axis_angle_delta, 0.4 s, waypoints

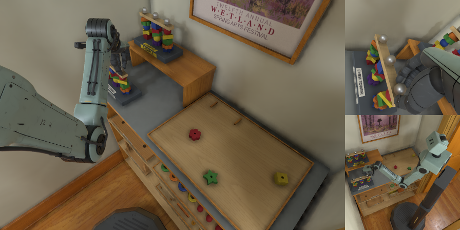R 602 204 176, 2 0 -100, 93 36 1, 25, tips 16 34 148, 32 78 149, 8 80 150, -13 51 68. Base. Camera 55 -283 678, 59 25 -76, 39 -92 0

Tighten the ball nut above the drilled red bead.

position: 0.0 0.0 -0.1; rotation: 0.03 -0.01 1.00 29.9; gripper: 2.9; thumb: 0.3 -0.2 0.0; index: 0.0 0.2 0.0; middle: 0.0 0.1 0.0; ring: 0.0 -0.2 1.1
base: 0.0 0.0 0.0
